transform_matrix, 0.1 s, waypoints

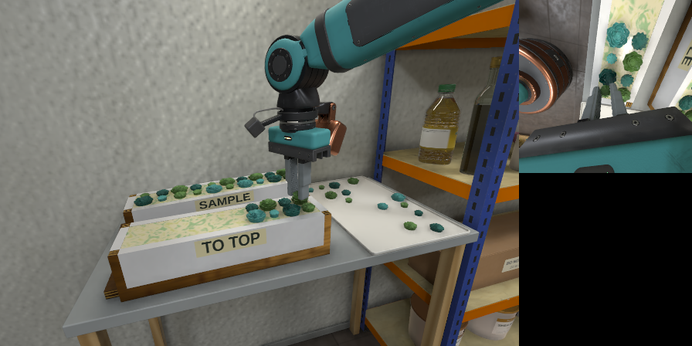R 606 343 139, 0 0 -100, 90 44 0, 17. Camera 184 507 334, 92 -20 -33, -23 -97 -5
matrix: -0.435 0.900 -0.001 0.606 0.900 0.435 -0.005 0.343 -0.004 -0.003 -1.000 0.139; gripper: 0.017

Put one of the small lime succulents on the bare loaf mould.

matrix: -0.287 0.958 0.000 0.605 0.958 0.287 0.002 0.443 0.002 0.001 -1.000 0.132; gripper: 0.014
